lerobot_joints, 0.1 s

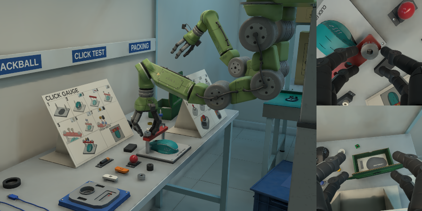R joints 22 -1 75 69 57 -128 126, 603 -352 364, 67 -6 -74, -9 -100 0, 74, tips 18 -45 146, 18 45 147, -18 45 147, -18 -45 147. L joints 1 -15 73 51 55 -141 -81, 501 205 102, 0 0 -100, 70 72 0, 35, tips 19 25 147, 18 -25 147, -18 -25 147, -18 25 146. Torso joints 722. Base. Camera -142 1380 562, 43 -86 -25, -89 -45 1
{"right_j1.pos": 21.6, "right_j2.pos": -1.0, "right_j3.pos": 75.4, "right_j4.pos": 69.1, "right_j5.pos": 57.2, "right_j6.pos": -128.2, "right_j7.pos": 125.8, "right_grip.pos": 59, "right_thumb_x.pos": 18.4, "right_thumb_y.pos": -44.9, "right_thumb_z.pos": 146.4, "right_index_x.pos": 18.4, "right_index_y.pos": 45.3, "right_index_z.pos": 146.7, "right_middle_x.pos": -18.4, "right_middle_y.pos": 45.4, "right_middle_z.pos": 146.6, "right_ring_x.pos": -18.4, "right_ring_y.pos": -45.2, "right_ring_z.pos": 146.8, "left_j1.pos": 1.3, "left_j2.pos": -14.6, "left_j3.pos": 72.9, "left_j4.pos": 51.0, "left_j5.pos": 54.8, "left_j6.pos": -140.7, "left_j7.pos": -80.9, "left_grip.pos": 27, "left_thumb_x.pos": 18.6, "left_thumb_y.pos": 25.3, "left_thumb_z.pos": 146.7, "left_index_x.pos": 18.4, "left_index_y.pos": -25.3, "left_index_z.pos": 146.8, "left_middle_x.pos": -18.4, "left_middle_y.pos": -25.5, "left_middle_z.pos": 146.6, "left_ring_x.pos": -18.4, "left_ring_y.pos": 25.3, "left_ring_z.pos": 146.3, "t1.pos": 721.6, "forward.pos": 0.0, "left.pos": 0.0, "turn_left.pos": 0.0}

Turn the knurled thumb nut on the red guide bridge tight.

{"right_j1.pos": 21.6, "right_j2.pos": -1.0, "right_j3.pos": 75.4, "right_j4.pos": 69.0, "right_j5.pos": 57.3, "right_j6.pos": -128.3, "right_j7.pos": 125.8, "right_grip.pos": 59, "right_thumb_x.pos": 18.4, "right_thumb_y.pos": -44.8, "right_thumb_z.pos": 146.4, "right_index_x.pos": 18.4, "right_index_y.pos": 45.0, "right_index_z.pos": 146.7, "right_middle_x.pos": -18.4, "right_middle_y.pos": 44.6, "right_middle_z.pos": 146.9, "right_ring_x.pos": -18.4, "right_ring_y.pos": -45.2, "right_ring_z.pos": 146.7, "left_j1.pos": 2.2, "left_j2.pos": -15.2, "left_j3.pos": 77.3, "left_j4.pos": 45.1, "left_j5.pos": 51.4, "left_j6.pos": -136.6, "left_j7.pos": -55.6, "left_grip.pos": 28, "left_thumb_x.pos": 18.6, "left_thumb_y.pos": 25.4, "left_thumb_z.pos": 146.7, "left_index_x.pos": 18.4, "left_index_y.pos": -25.9, "left_index_z.pos": 146.3, "left_middle_x.pos": -18.4, "left_middle_y.pos": -25.6, "left_middle_z.pos": 146.5, "left_ring_x.pos": -18.4, "left_ring_y.pos": 24.5, "left_ring_z.pos": 146.1, "t1.pos": 721.6, "forward.pos": 0.0, "left.pos": -0.1, "turn_left.pos": 0.0}
